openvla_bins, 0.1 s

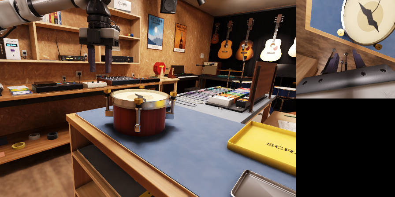R -156 -96 516, -5 97 23, 98 9 -18, 42. Base. Camera 263, 5 -97 -24

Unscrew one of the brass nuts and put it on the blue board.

129 130 138 127 161 135 98 128 128 128
